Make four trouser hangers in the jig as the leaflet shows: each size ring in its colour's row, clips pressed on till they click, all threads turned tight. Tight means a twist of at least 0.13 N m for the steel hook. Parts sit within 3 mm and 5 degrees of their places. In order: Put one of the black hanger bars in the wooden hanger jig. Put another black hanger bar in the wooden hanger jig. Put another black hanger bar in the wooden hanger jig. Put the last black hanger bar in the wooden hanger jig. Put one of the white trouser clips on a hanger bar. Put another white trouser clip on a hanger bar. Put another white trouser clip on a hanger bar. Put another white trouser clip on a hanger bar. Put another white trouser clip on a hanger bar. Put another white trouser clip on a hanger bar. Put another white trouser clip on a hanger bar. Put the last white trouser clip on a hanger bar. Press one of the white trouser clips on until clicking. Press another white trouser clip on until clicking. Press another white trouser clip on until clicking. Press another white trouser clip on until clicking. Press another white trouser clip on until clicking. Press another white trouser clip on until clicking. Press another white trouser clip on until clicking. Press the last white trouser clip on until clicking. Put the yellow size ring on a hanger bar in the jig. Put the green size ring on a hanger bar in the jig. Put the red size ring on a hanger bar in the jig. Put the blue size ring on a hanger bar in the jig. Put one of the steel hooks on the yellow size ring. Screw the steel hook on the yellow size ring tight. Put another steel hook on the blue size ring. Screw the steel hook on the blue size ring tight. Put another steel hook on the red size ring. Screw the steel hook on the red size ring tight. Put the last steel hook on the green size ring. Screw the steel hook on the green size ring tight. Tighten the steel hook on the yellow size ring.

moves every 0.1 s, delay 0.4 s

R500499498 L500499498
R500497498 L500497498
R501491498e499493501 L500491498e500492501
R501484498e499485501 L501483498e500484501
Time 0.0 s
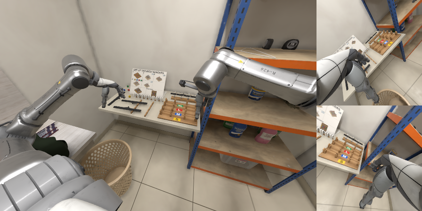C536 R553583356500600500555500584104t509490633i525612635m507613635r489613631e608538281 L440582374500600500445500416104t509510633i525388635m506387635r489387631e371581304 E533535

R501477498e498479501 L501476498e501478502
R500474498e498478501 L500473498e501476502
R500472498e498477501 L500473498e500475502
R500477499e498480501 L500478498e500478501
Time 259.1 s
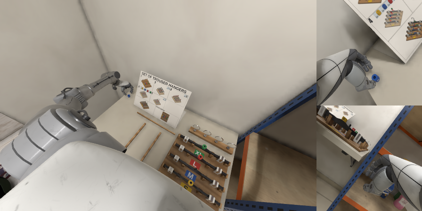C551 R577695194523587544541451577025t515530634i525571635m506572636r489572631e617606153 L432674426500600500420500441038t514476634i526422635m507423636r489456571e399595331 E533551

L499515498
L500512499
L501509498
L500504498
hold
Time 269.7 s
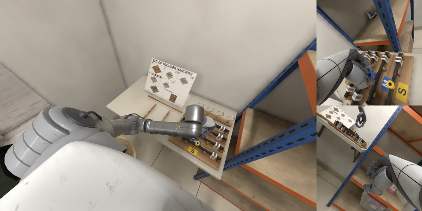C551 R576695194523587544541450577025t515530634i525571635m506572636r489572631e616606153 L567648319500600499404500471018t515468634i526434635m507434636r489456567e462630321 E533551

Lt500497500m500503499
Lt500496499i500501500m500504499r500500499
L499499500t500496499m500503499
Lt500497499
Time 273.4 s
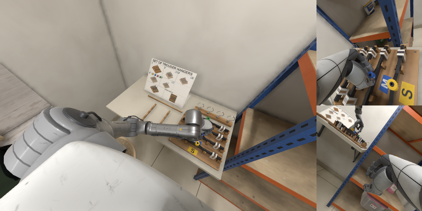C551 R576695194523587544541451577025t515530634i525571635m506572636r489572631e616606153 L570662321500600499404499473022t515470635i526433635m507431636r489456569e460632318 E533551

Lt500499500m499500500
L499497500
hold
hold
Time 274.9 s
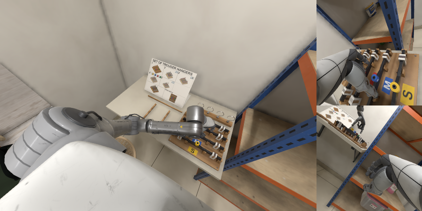C551 R576695194523587544541451577025t515530634i525571635m506572636r489572631e616606153 L570655321500600499404499472067t509505634i519391635m506452593r489456571e462631320 E533551

L500499504500499499500t501496500i500507501
L506499514499495499500t501492501i499511501
L513498525497490498500t502490501i500513501
L520497536496486497500t502490500i500511500
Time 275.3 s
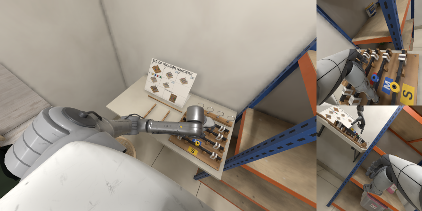C551 R576695194523587544541451577025t515530634i525571635m506572636r489572631e616606153 L570655321500600499404499472073t509510633i517388634m506453581r489456571e462631320 E533551

L524497544495484496500t502489499i500510496
L525497547495482495500t502490496i500510493
L525497547495482495500t502490493i500510490e526491504
L525497547495482495500t502491491i500510492e528488506
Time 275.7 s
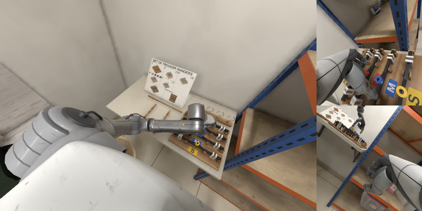C551 R576695194523587544541450577025t515530634i525571635m506572636r489572631e616606153 L573655327501600497406500465061t510503634i516399635m506453580r489456571e465630320 E533551

L525497546495482495500t502491492i500510495e526481514
L524497544496482495500t502490495i501510498e523477520
L520497540497484496500t501492498i501510500e520476520
L515497530497488497500t501494499i501510500e518482512
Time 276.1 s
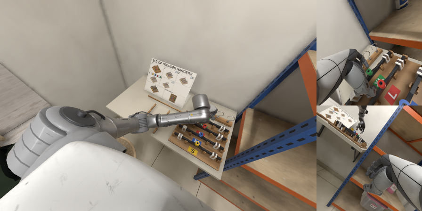C551 R576695194523587544541451577025t515530634i525571635m506572636r489572631e616606153 L584654346508599489418501443039t513488630i517414628m506453580r489456571e475627322 E533551

L511497522498491497500t501496500i501505500e515487506
L509499517499493497500t501496500i501504500e511488506
L506502514499494498500t501494500i500502500e508488507
L504507511499496499500e507493503
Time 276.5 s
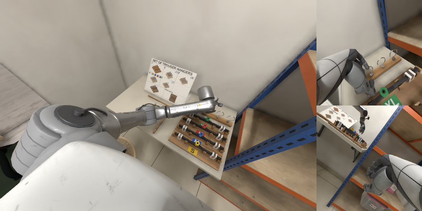C551 R576695194523587544541451577025t515530634i525571635m506572636r489572631e616606153 L595653365517597485435500424022t515477622i517426623m506453580r489456571e485618329 E533551

L502510507500497499500t501495500e506499498
Lt500499500i500503499
Lt501491498i502511496m500500498r500500498
Lt500498500i500501500m501500500r500501500
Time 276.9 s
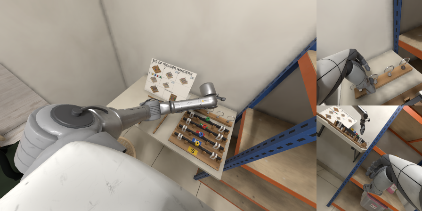C551 R576695194523587544541450576025t515530634i525571635m506572636r489572631e616607153 L600654373522596484443499418013t516471622i518432624m506453580r489456571e490613332 E533551

Lm500500501
Lm500500501r500500501
hold
L499503500i500499500
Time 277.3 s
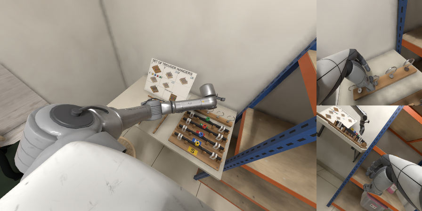C551 R576695194523587544541451577025t515530634i525571635m506572636r489572631e616606153 L601656375523596484446499416006t517466622i519436623m507453580r489456571e491612331 E533551

L498511500
L498516500
L498511500
L498504500
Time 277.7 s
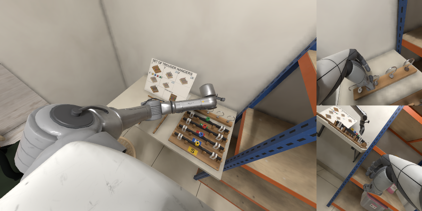C551 R576695194523587544541451577025t515530634i525571635m506572636r489572631e616606153 L601656375523596484446499416006t517465622i518434624m507453580r489457571e491612331 E533551

hold
L499499499
L499499499
hold
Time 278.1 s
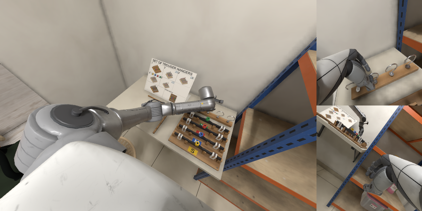C551 R576695194523587544541451577025t515530634i525571635m506572636r489572631e616606153 L601662375523596484446499416006t517465622i519433624m507453580r489456571e492614330 E533551

hold
Lt500498500i500503500
L498499500500501499500t501495500i500505500
hold
L499499499500500500500t501495500i501505500
L499499499t501495500i501505500
Lt501495500i501505500
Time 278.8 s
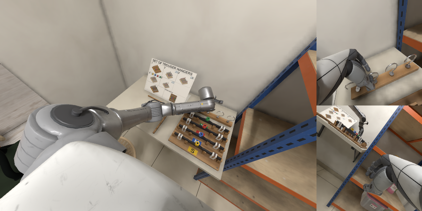C551 R576695194523587544541451577025t515530634i525571635m506572636r489572631e616606153 L601662375523596484446499416006t517465622i519434624m507453580r489456571e492614330 E533551

Lt501495500i500505500
Lt500498499i500502498
L498499500500499500500t500495497i501506496m500500498r500500498
L498498500t501491496i502509494m500500496r500500497
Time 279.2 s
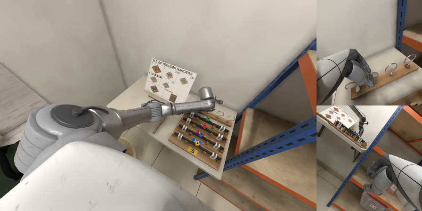C551 R576695194523587544541451577025t515530634i525571635m506572636r489572631e616606153 L601662375523596484445499416000t518459622i519440624m507453580r489456571e492614330 E533551

L499489499t500495498i501504498r500500497
L498481499t500496499i500502499m500500497r500500497
L496478496500502500500i500503499m500500497r500500497
L494480493500503500500t500494498i500505498m500500497r500499497
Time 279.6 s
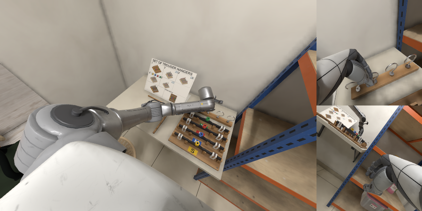C551 R576695194523587544541451577025t515530634i525571635m506572636r489572631e616606153 L601662375523596484446499416000t519456622i520443623m507453579r489456570e492614330 E533551

L492483490500504500500
L491483488500505500500t500492497i501507497m500499498r500499498
L488479483499507500500t501491496m500499498r500499498
L485474477499510500500t501490496i502509496m500499498r500499498e481498511
